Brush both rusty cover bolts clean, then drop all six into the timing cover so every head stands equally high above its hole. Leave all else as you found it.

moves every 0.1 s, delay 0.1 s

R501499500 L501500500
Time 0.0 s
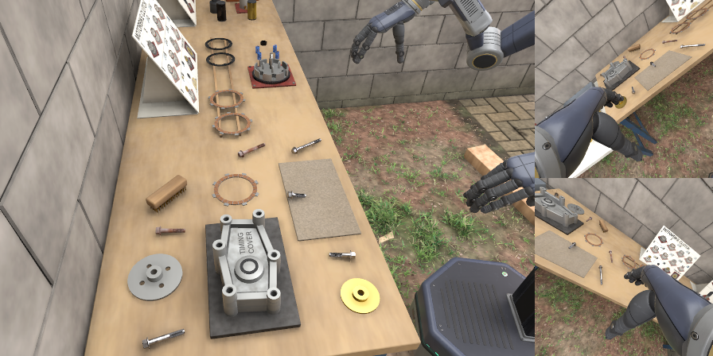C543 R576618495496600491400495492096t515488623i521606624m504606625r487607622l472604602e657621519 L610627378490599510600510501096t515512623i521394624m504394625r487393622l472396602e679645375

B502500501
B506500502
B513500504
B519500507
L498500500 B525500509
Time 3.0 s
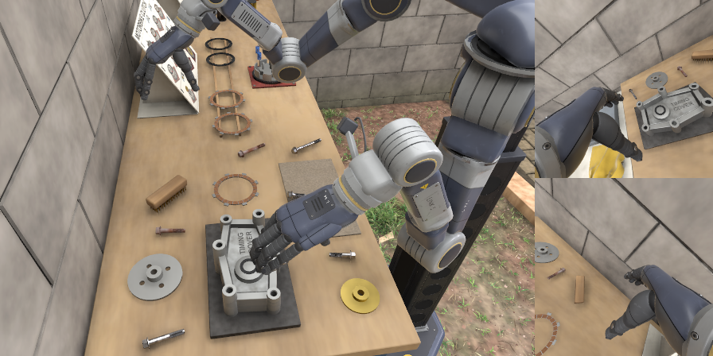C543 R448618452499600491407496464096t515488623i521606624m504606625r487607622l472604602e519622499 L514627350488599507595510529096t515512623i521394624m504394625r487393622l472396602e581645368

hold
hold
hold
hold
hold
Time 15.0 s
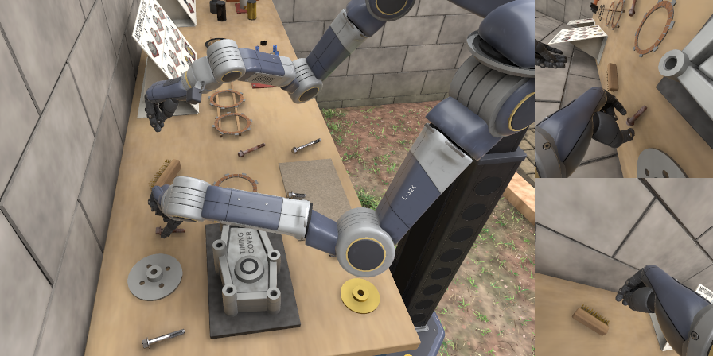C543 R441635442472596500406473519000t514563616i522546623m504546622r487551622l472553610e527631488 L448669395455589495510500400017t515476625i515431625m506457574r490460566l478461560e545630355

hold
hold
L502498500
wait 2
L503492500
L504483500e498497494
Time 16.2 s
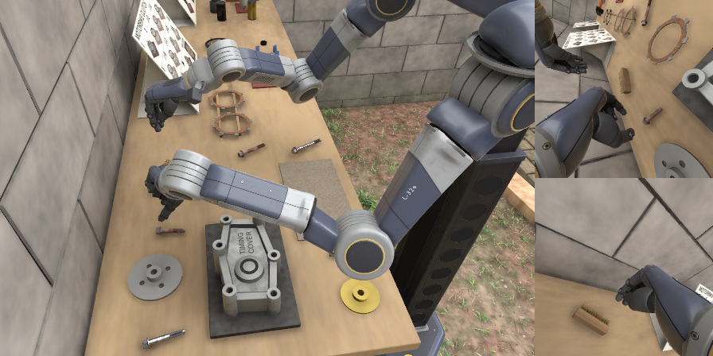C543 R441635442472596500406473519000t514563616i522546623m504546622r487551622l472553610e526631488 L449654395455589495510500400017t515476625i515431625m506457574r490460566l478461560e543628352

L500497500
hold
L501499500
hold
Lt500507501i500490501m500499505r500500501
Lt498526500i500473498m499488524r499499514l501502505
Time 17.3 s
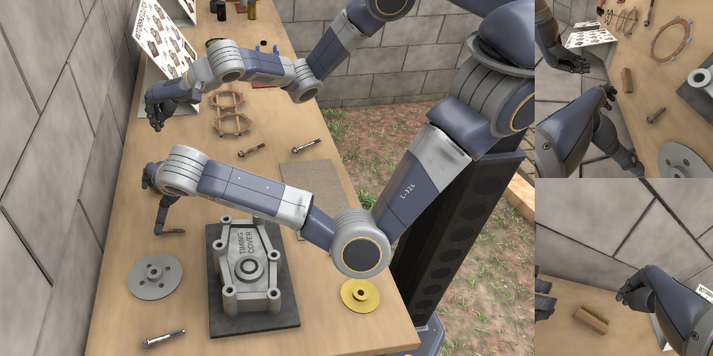C543 R441635442472596500406473519000t514563616i522546623m504546622r487551622l472553610e526631488 L448653395455589495510500400096t514534609i519372608m504375610r486381611l469393600e541627352

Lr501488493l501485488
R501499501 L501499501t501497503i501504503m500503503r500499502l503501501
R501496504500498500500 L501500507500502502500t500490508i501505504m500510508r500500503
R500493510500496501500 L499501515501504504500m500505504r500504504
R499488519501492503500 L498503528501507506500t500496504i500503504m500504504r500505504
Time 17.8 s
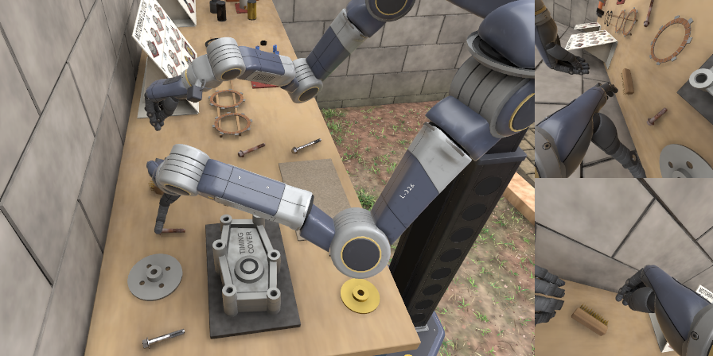C543 R440634443472596500405473517000t514563616i522546623m504546622r487551622l472553610e527631489 L448653397453588497508500400096t515531611i521375610m504376613r488375610l472382591e541627352

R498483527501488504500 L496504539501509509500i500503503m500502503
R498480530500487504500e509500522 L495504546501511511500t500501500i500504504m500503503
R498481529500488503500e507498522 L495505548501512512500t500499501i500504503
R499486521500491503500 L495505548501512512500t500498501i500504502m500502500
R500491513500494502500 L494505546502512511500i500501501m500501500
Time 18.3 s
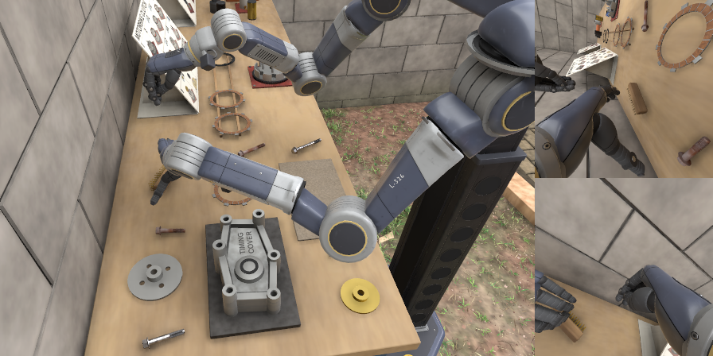C543 R438625457467594494406466497000t514563616i522546623m504546622r487551622l472553610e531632499 L444655421438578508488501401096t515527615i521379615m504379617r487379613l472383592e539627360

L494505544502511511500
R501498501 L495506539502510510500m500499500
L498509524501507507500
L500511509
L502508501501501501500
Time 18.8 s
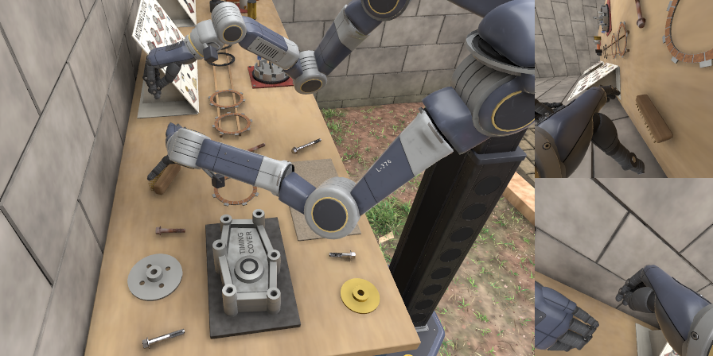C543 R438624459466594493406465493000t514563616i522546623m504546622r487551622l472553610e532631501 L440659441429567521471500404096t515526615i521380616m504380617r487379613l472383592e534625369

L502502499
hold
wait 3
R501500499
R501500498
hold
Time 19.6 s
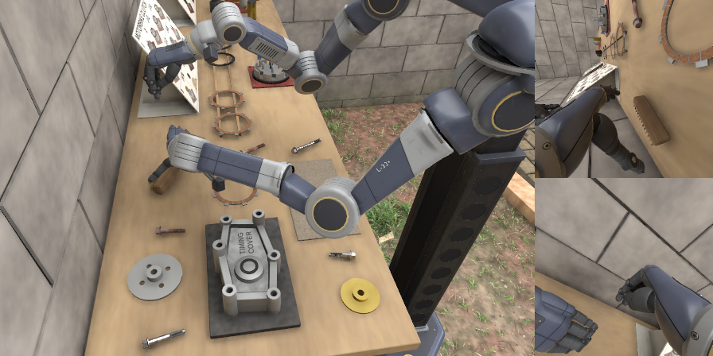C543 R438624459466594493406465493000t514563616i522546623m504546622r487551622l472553610e532631501 L440661441429567522471500404096t515526615i521380616m504379617r487379613l472383592e535625370

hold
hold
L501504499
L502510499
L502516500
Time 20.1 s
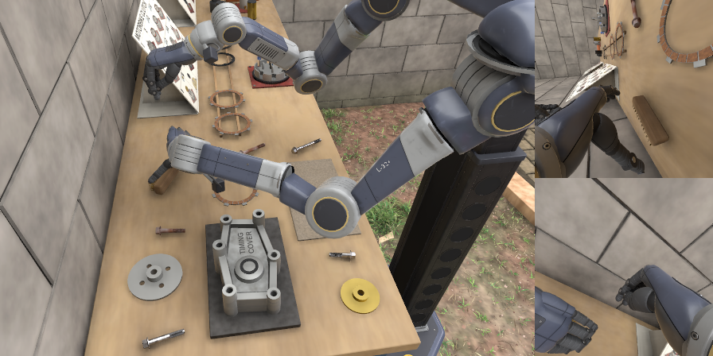C543 R438624459466594493406465493000t514563616i522546623m504546622r487551622l472553610e532631501 L440662441429567522471500404096t515526615i521380616m504379617r487379613l472383592e535626370

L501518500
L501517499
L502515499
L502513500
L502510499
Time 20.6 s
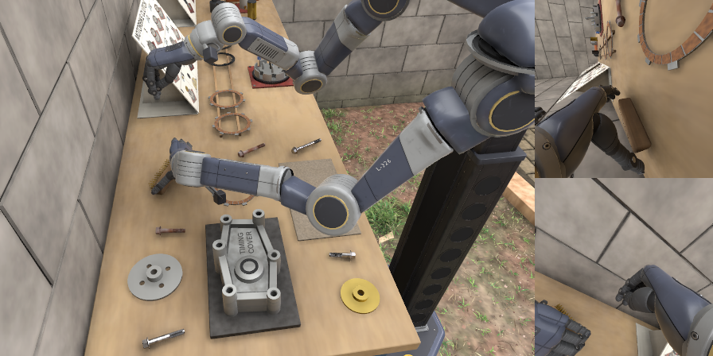C543 R438624459466594493406465493000t514563616i522546623m504546622r487551622l472553610e532631501 L440672441429567522471500404096t515526615i521380616m504379617r487379613l472383592e535626373

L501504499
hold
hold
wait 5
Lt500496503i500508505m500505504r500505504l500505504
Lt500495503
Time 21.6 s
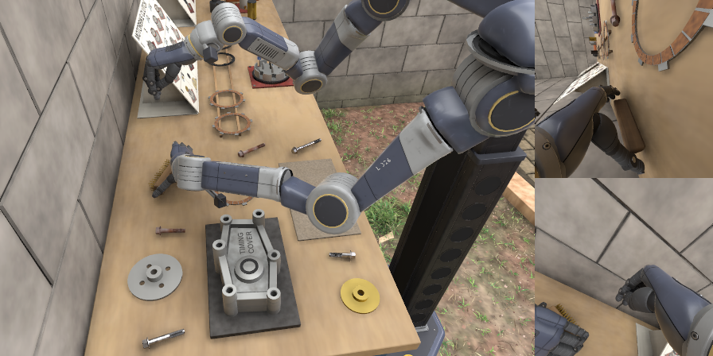C543 R438624459466594493406465493000t514563616i522546623m504546622r487551622l472553610e532631501 L440674441429567522471500404096t515526615i521380616m504379617r487380613l472383592e536627374

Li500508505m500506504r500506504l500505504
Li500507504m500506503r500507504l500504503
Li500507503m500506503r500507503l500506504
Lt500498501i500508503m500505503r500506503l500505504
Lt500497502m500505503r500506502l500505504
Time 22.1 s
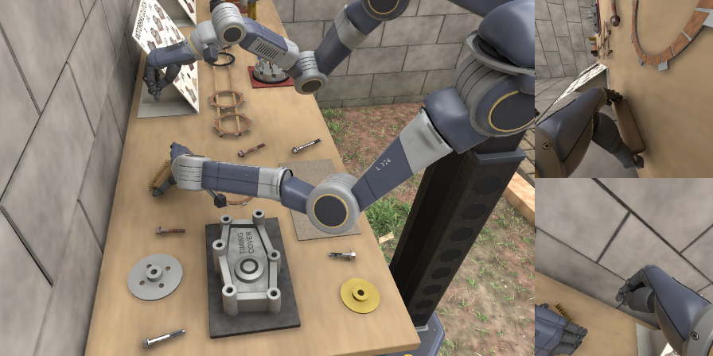C543 R438624459466594493406465493000t514563616i522546623m504546622r487551622l472553610e532631501 L440674441429567522471500404096t515521618i521392623m504389623r488390620l472392599e536626374

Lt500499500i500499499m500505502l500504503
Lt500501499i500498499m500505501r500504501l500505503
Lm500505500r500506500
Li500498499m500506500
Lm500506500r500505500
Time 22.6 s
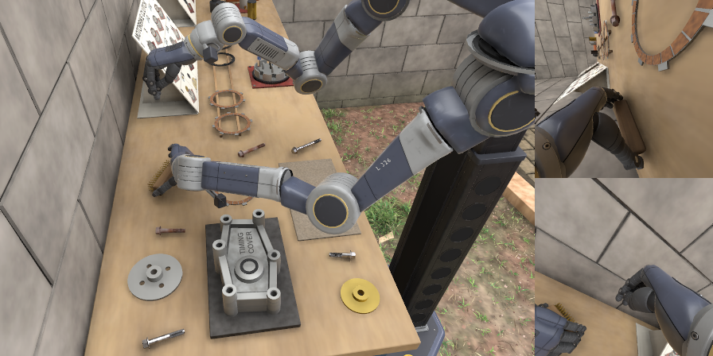C543 R438624459466594493406465493000t514563616i522546623m504546622r487551622l472553610e532631501 L440674441429567522471500404096t515521618i521392623m504396625r488398621l472398604e536627374

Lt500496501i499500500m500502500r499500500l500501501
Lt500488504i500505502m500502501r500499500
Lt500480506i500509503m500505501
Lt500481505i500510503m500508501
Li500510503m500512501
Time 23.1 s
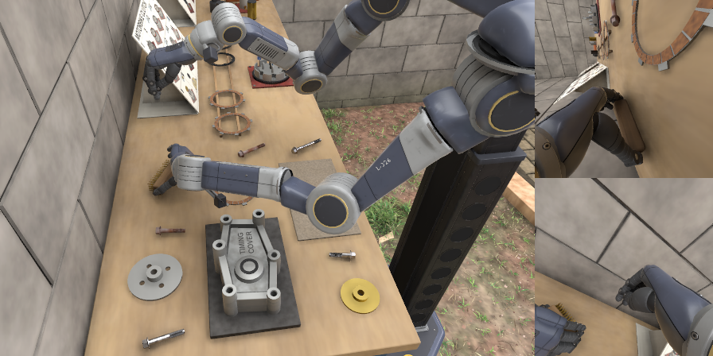C543 R438624459466594493406465493000t514563616i522546623m504546622r487551622l472553610e532631501 L440674441429567522471500404096t515515620i521394623m504395625r488399621l472400605e536626374

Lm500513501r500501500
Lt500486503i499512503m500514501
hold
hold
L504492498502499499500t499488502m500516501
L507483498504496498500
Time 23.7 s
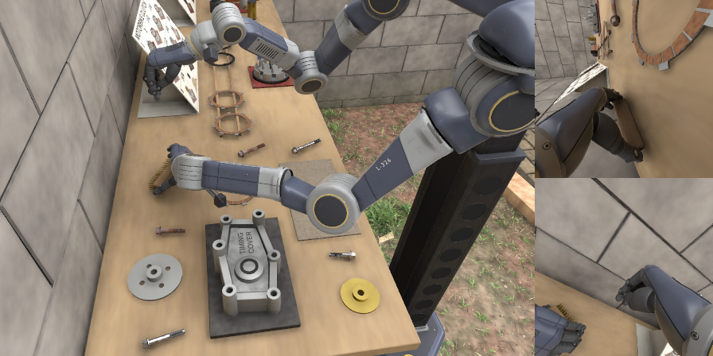C543 R438624459466594493406465493000t514563616i522546623m504546622r487551622l472553610e532631501 L440673441429567522471500404096t515513622i521392623m504393625r488400621l472400605e535626373

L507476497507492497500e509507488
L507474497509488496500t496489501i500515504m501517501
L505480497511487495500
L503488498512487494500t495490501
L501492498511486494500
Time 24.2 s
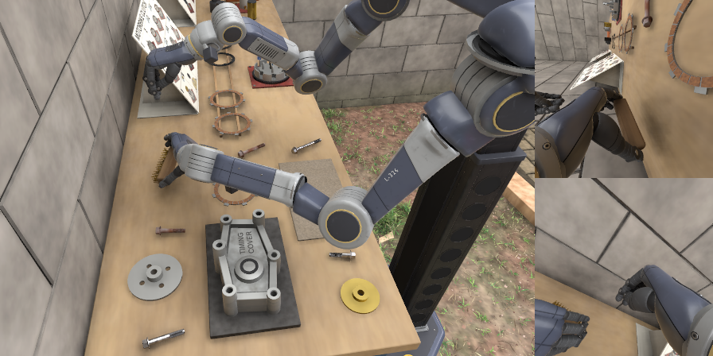C543 R438624459466594493406465493000t514563616i522546623m504546622r487551622l472553610e532632501 L443663439430569519487515402096t516513622i521391622m504393625r488400621l472400605e541631369

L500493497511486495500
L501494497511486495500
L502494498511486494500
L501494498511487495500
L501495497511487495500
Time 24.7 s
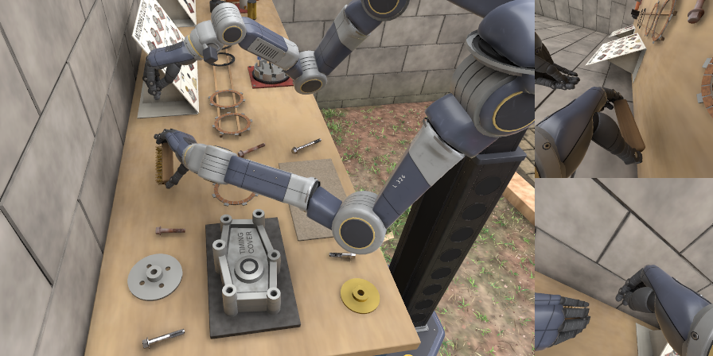C543 R438624459466594493406465493000t514563616i522546623m504546622r487551622l472553610e532631501 L443660438433573516516536408096t514514621i521394623m504395625r488400621l472400605e548635370

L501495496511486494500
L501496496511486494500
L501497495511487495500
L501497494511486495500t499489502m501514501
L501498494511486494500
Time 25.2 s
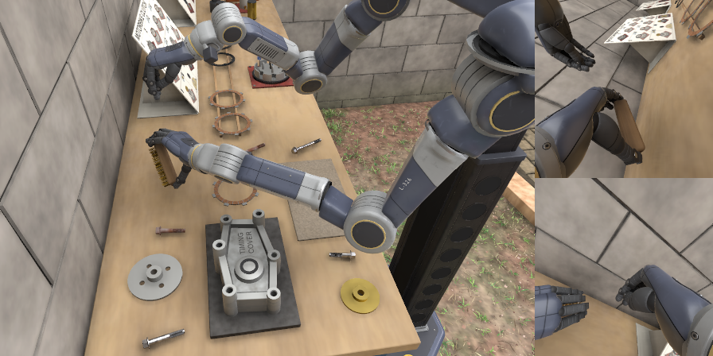C543 R438624459466594493406465493000t514563616i522546623m504546622r487551622l472553610e532631501 L443658436438577516545552427096t514515621i521394624m504395625r488400621l472400605e555639375

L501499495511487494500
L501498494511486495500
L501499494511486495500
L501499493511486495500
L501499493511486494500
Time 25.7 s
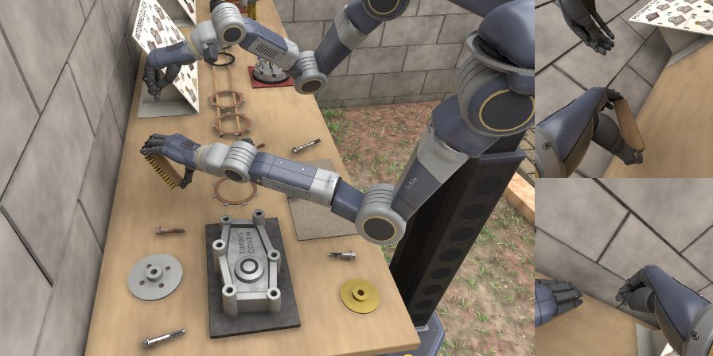C543 R438624459466594493406465493000t514563616i522546623m504546622r487551622l472553610e532631501 L443658433441579516565558451096t515515621i521394623m505395625r488400621l472400605e561641381

L501499494511486494500
L500499494511486495500
L500499493511486495500
L501498493511486494500
L501499493511486494500
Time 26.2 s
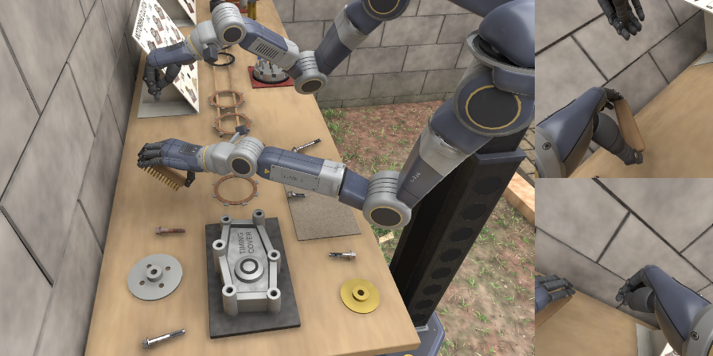C543 R438624459466594493406465493000t514563616i522546623m504546622r487551622l472553610e532631501 L443658430445582518580558483096t515515621i521394623m505395625r488400621l472400605e565641390

L501500494511487494500
L501501495511487494500t499489502i498513503
L500501495511486495500
L501501495511486495500
L501501495511486494500
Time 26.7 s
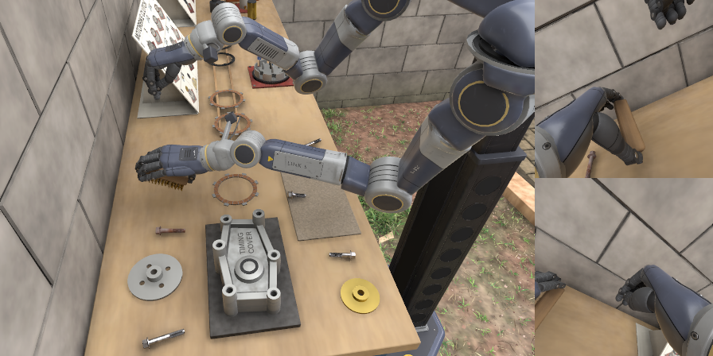C543 R438624459466594493406465493000t514563616i522546623m504546622r487551622l472553610e532631501 L443659427449583523586548517096t515515621i521394623m504395625r488400621l472400605e567639399

L501503496511486494500
L501503497511486494500
L501504497511486494500
L501504497511487495500
L501504497511487495500
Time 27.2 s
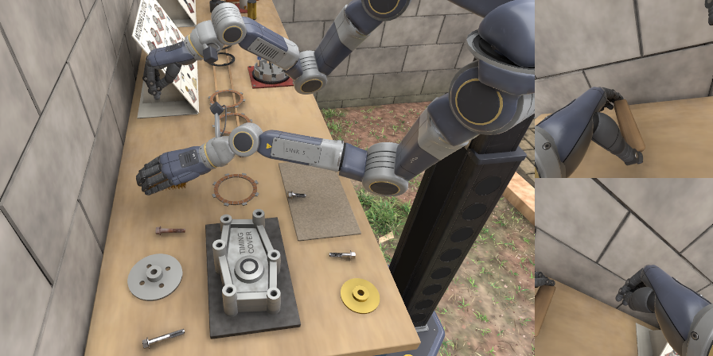C543 R438624459466594493406465493000t514563616i522546623m504546622r487551622l472553610e532631501 L443661425452583527582532549096t515515621i521394623m504395625r488400621l472400605e566636407

L501505497511486494500
L501505497511486494500e493489515
L501506497511487494500
L501509498509489495500
L501512498507491496500
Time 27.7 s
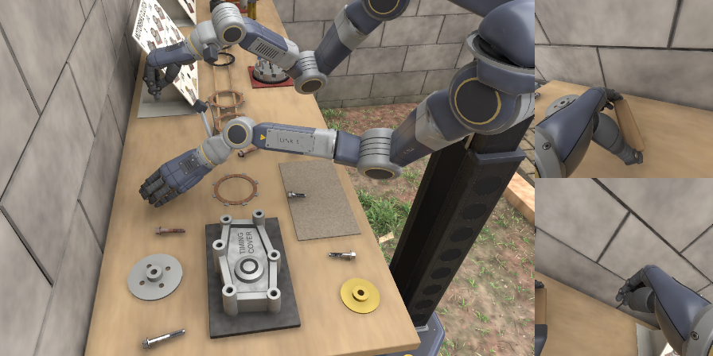C543 R438624459466594493406465493000t514563616i522546623m504546622r487551622l472553610e532631501 L443664424453582533568510573096t515515621i521394623m504395625r488400621l472400605e564631414

L501512498505493497500
L501510498504495498500
L501505499
hold
hold
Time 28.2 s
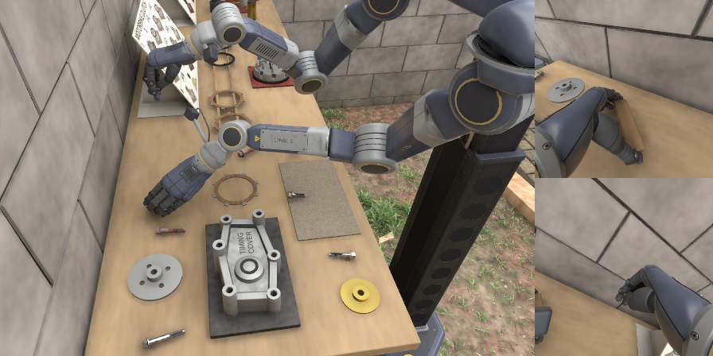C543 R438624459466594493406465493000t514563616i522546623m504546622r487551622l472553610e532631501 L443670424453581535559500581096t515515621i521394623m504395625r488400621l472400605e562629415

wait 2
L501500499
L501501499
hold
Li500514503
hold
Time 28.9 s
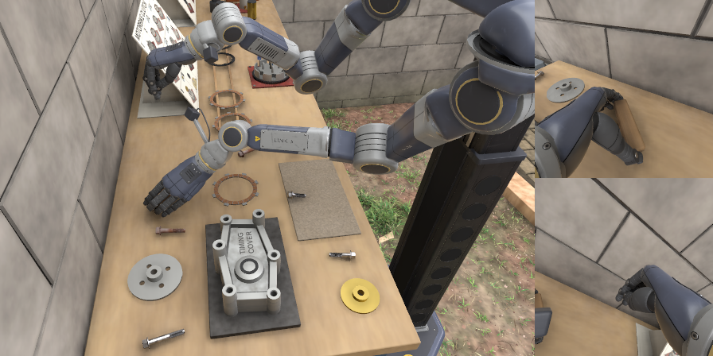C543 R438624459466594493406465493000t514563616i522546623m504546622r487551622l472553610e532631501 L443670424452581535559500581096t515515621i521394623m504395625r488400621l472400605e562629415

L501499499
L502493498501503500500
L503485497501506500500
L504479496501510500500
L505478495501514500500
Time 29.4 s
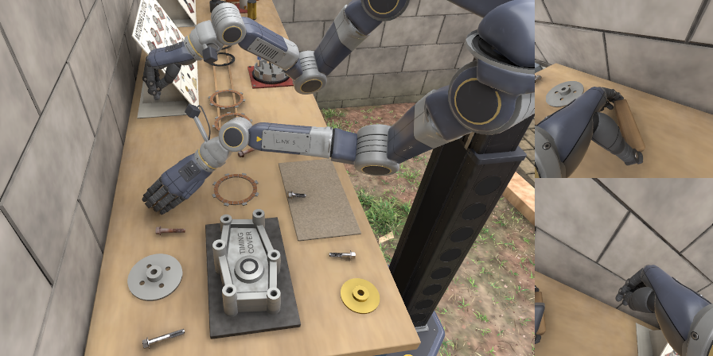C543 R438624459466594493406466493000t514563616i522546623m504546622r487551622l472553610e532631501 L444666424455581538564500577096t515515621i521394623m505395625r488400621l472400605e563630414

L503485496501517501500
L499494498501518501500
L498501499501517501500
L498502499501517501500
L499503499501517500500
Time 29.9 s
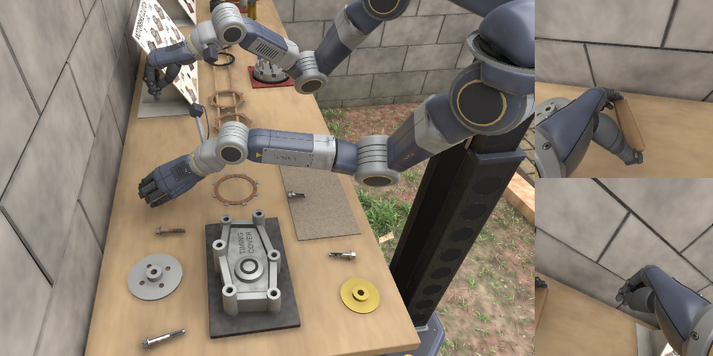C543 R438624459466594493406465493000t514563616i522546623m504546622r487551622l472553610e532631501 L444662423469580552585499553096t515515621i521395623m505395625r488400621l472400605e562633409

L499503499501517501500
L499503500501517501500
L498503500501517501500
L498503500501517501500
L498505500501517500500
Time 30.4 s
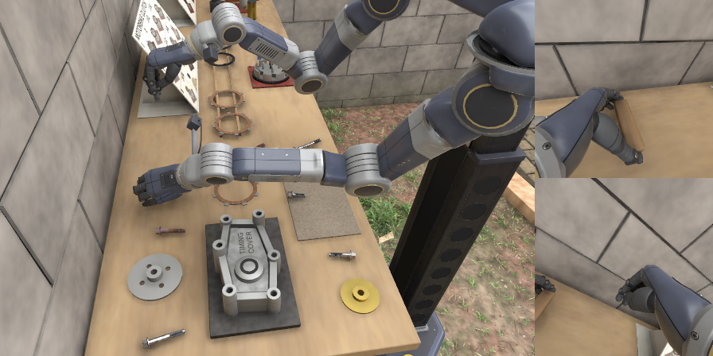C543 R438624459466594493406465493000t514563616i522546623m504546622r487551622l472553610e532631501 L443664423486579560597500522096t515515621i521395623m505395625r488400621l472400605e555633402

L499508500501515500500
L500510499501512501500
L501511499501509501500
L501508499501506501500
L501504499
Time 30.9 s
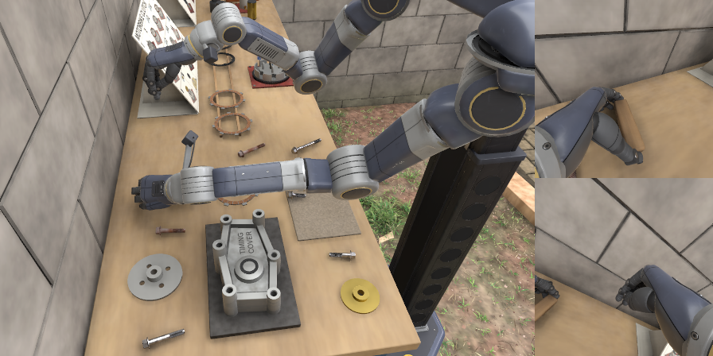C543 R438624459466594493406465493000t514563616i522546623m504546622r487551622l472553610e532632501 L443669424501578563600500499096t515515621i521395623m505395625r488400621l472400605e547631398

L501501499
hold
hold
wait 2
L502501500
hold
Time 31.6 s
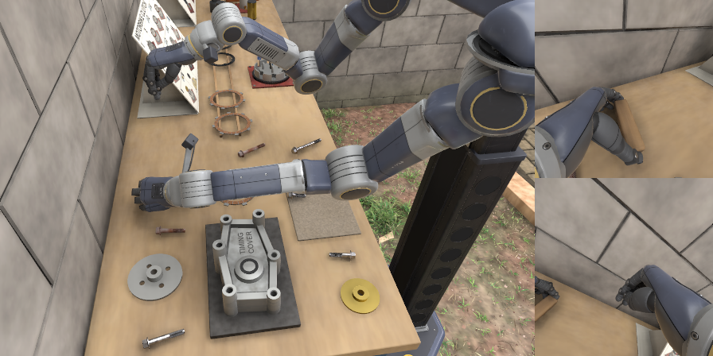C543 R438624459466594493406465493000t514563616i522546623m504546622r487551622l472553610e532632501 L443670424501577563600501498096t515515621i522395623m505395625r488400621l472400605e546630397

hold
Rt504508495i498491496m501498499l500501500 Lt499491502i499510503m500511502l501500500
Rt503494502i499500500m500507502r499509501l499508502 L501500500t500497501i500503501m500504501l501500500
Rt501473508i500521504m499525504r499520502l498522502 Lt500501500i500499500m500499500r500499500l500499500
Rt499451509i501532503m498534505r499531500l501525501 Lt500502499i500499499m500498500r500497500l499498499
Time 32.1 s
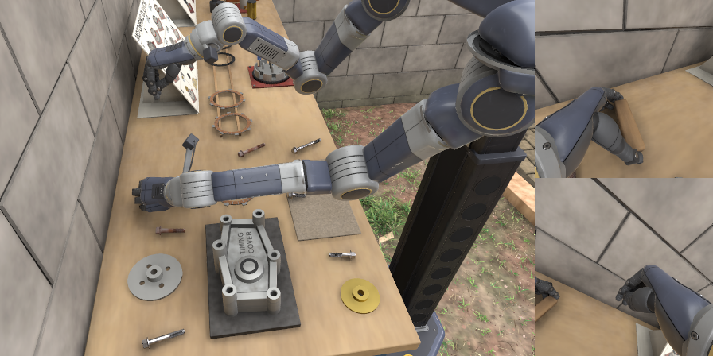C543 R438624459466594493406465493000t514562616i522548624m504547622r487555622l471557611e532631501 L443670424501577563600501498096t516515621i522393623m505394625r488400621l473400605e546630397

Ri500535502m498536504r501523499l501522499 L501499500t500504498i500497498m500497499r500496500l499497498
Rm501525501l501513498 Lt501504498i500496497m500496498r500495500l499496498
Rt502479500i499513499m502510499r501507499l501510498 Lt500510494i500489493m500488492r500488495l500486490
Lt500508495m499488492r500484492
Lt499504497i499493496
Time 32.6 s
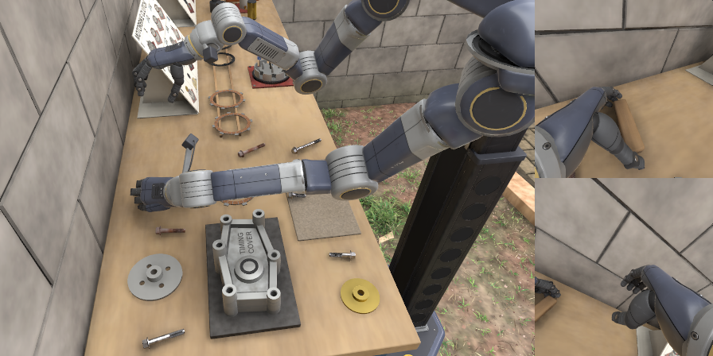C543 R438624459466594493406465493057t514512625i522584626m504584625r487583622l472586610e532631501 L443670424501577563600500498096t516524617i522386618m505386621r488390619l472393601e546630397

Li499497499r500492495l500495496
Lr500497498
Ll499496497
Ll499496497
Lt500501499l499496496
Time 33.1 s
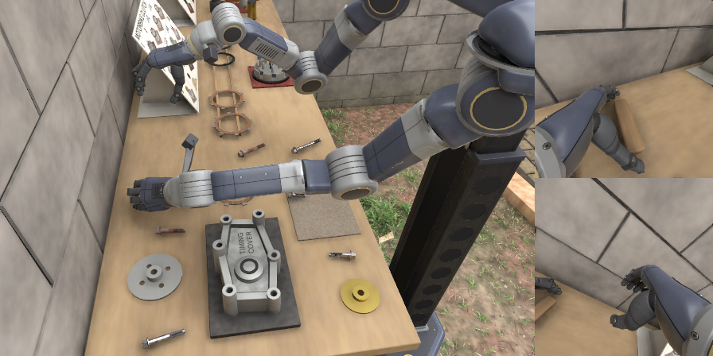C543 R438624459466594493406465493061t515509625i521585626m504585626r487585622l473588609e532631501 L443670424501577563600500498096t515525615i521380616m504380616r487379613l472387596e546630397

R501500499500499500500 L501498499
R502502497500496500500
R502504494501493500500 L501497499
R502508489502488499500 L502491498e497497504
R503511486502484499500 L502483496l499497497
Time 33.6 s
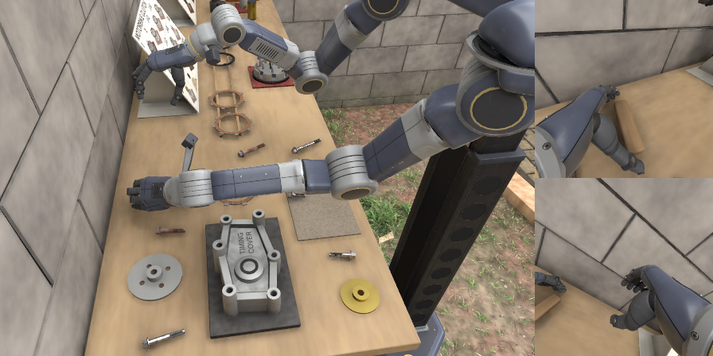C543 R438626457467594491407466485061t515509625i521585626m504585626r487585622l473588609e533632501 L443669423501577563600500498096t515526614i521380616m504380616r487379613l472386595e546630397

R503511486502483499500 L505471493
R503512486502483498500 L509461489
R502512486502482498500 L517457488
R502511485502482499500 L525456489500501499500
R503512485502483499500 L528456489
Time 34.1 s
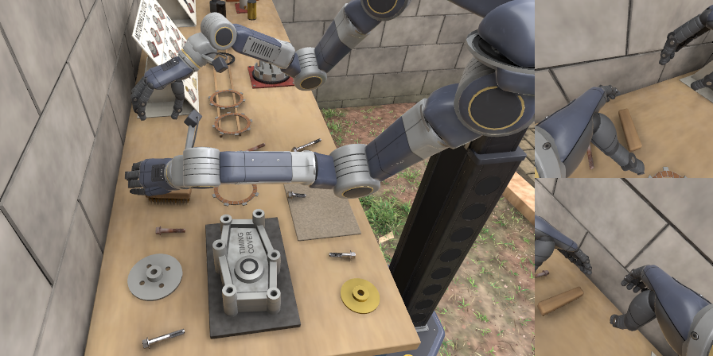C543 R439633449474595486416470454061t515509625i521585626m504585626r487585622l473588609e532630504 L448651419501578563600501498096t515526614i521380616m504379616r487379613l472386595e548631399

R503512485502483499500 L528456488
R502512485502482499500e489490505 L528457488
R502512485502482498500 L528457488
R502511486502483499500 L527457489e493494505
R503511485502483499500 L525460489e490492505
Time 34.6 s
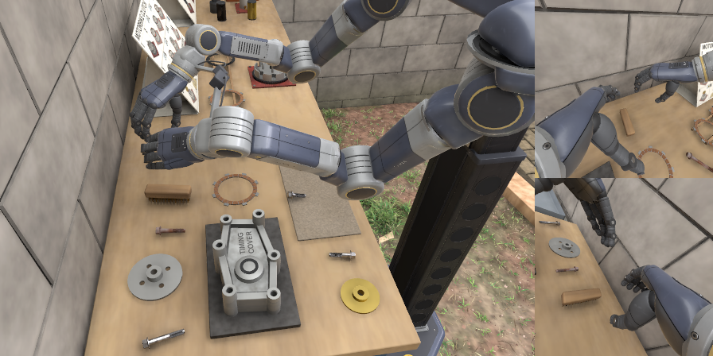C543 R440640441482597482436475427061t515509625i521585626m504585626r487585622l473588609e528626506 L463627413501578563600500498096t515526614i521380616m504379616r487379613l472386595e550632399

R503512485503483499500 L520470492500501500500e490493503
R502512485503483499500 L513481494
R502512485502482498500 L506491497
R502512485502482498500
R503512485502483499500 L501499499
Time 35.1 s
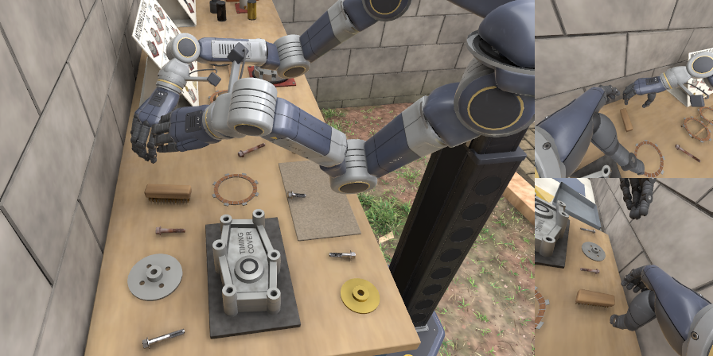C543 R442648432492598482467481408061t515509625i521585626m504585626r487585622l473588609e518620501 L470616410501578563600500498096t515526614i521380616m504379616r487379613l472385595e546629400

R503512485502483499500
R503512485502483499500
R502512486502484499500
R502514490502488499500
R502514495501493499500
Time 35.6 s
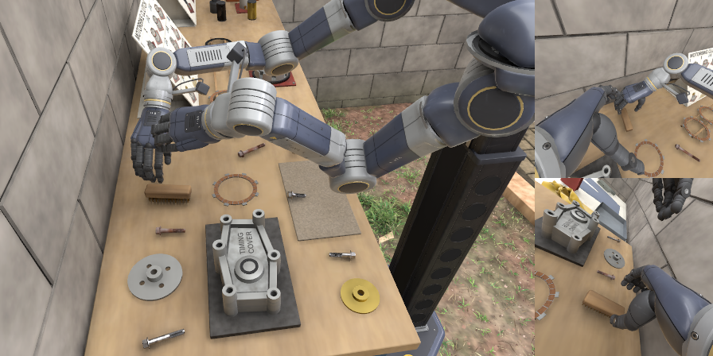C543 R443655425499599485493485401061t515509625i521585626m504585626r487585622l473588609e511614494 L470615410501578563600500497096t515526614i521380616m504379616r487379613l472385594e546629400

R502509499
hold
hold
hold
hold
hold
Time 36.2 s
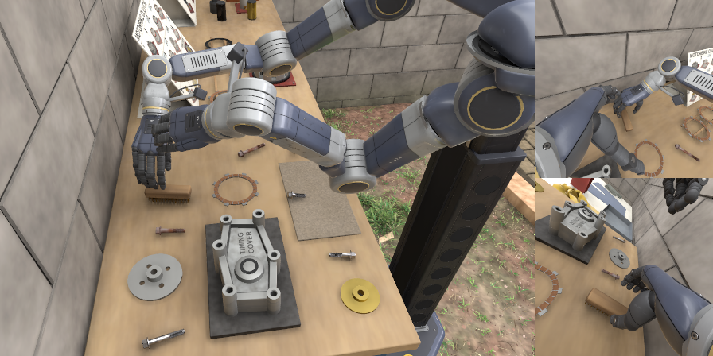C543 R443658425500599485497485401061t515509625i521585626m504585626r487585622l473588609e510613491 L470616410502578563600500497096t515526614i521380616m504379616r487379613l472385594e546629400

hold
L501499500
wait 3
R502506499
R503513499
R503519499
R502521499
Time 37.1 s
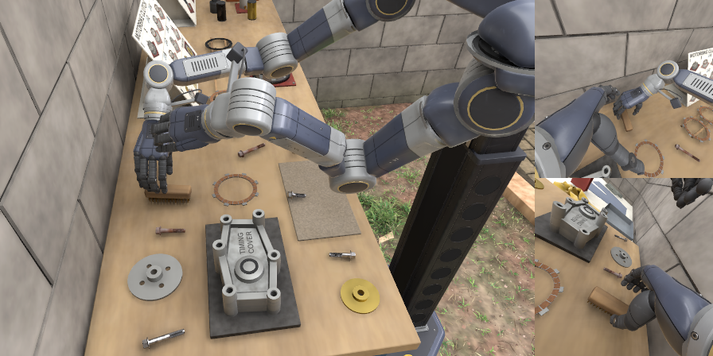C543 R443662424500599485497485401061t515509625i521585626m504585626r487585622l473588609e510614490 L470615410502578563600500497096t515526614i521380616m504379616r487379613l472385594e546629400

R502519499
R501514500
R501507500500500501500
hold
hold
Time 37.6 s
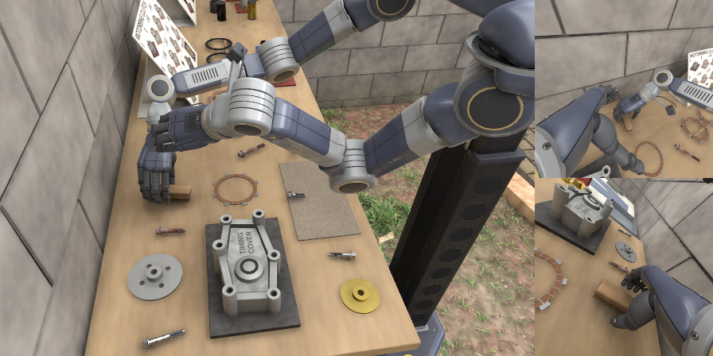C543 R443670424500599485497485401061t515509625i521585626m504585626r487585622l473588609e511616488 L470615410502578563600500497096t515526614i521380616m504379616r487379613l472385594e546629400

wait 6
Rt500506500i500496500m500495500r500495500l500495500
hold
Ri500496500m500495500r500495500
Rt500504500i500495500m500494500r500495500l500496500
Rt500504500i500495500m500494500r500495500l500496500
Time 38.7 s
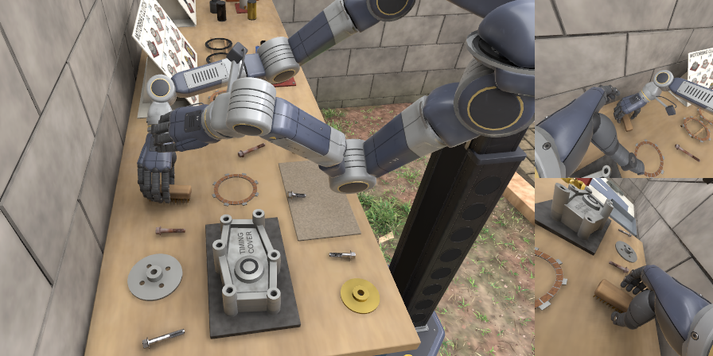C543 R443670424500599485497485401050t515515625i521580626m504579626r487580622l473582609e511616488 L470615410502578563600500497096t515526614i521380616m504379616r487379613l472384593e546629400

Ri500495500m500494500r500495500l500496500
Rt500504500i500494500m500494500r500495500l500496500
Rt500504500i500494500m500494500r500495500l500496500
Rt500504500i500494500m500494500r500495500l500496500
Rt500505500i500494500m500494500r500495500l500496500
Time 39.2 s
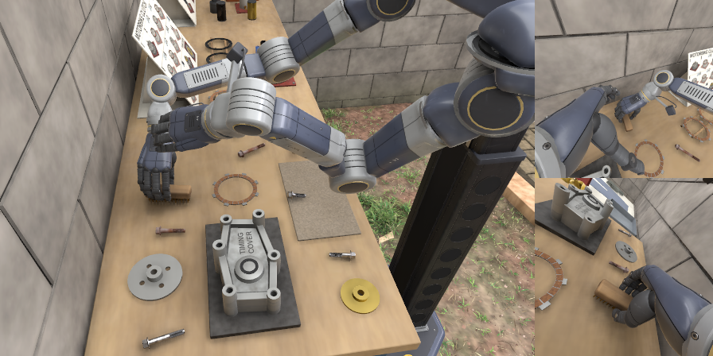C543 R443670424500599485497485401036t515520625i521572626m504570626r487572622l473576609e511616488 L470615410502578563600500497096t515526614i521380616m504379616r487379613l472384593e546629400

Rt500505500i500494500m500494500r500495500l500496500
Rt500505500i500494500m500494500r500495500l500496500
Rt500501499i500498499m500498499r500494500l500495500
Rt501513497i499494498m500496498r500493500l500491500
Rt502525493i499489497m500494497r500497499
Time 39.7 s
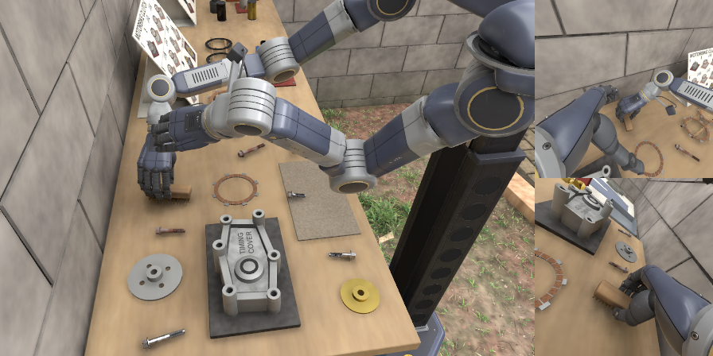C543 R443670424499599485497485401029t515522625i521566625m504565626r487565622l472568609e511616488 L470615410501578563600500497096t515526614i521380616m504379616r487379613l472384593e546629400

Rt503534488i499485495m500492496r500496499
R502498500i500484495m500492497r501495498
Rt502532489i500482495m501490497r501495499l500498500
Rt501531489i500482494
Rt500531489
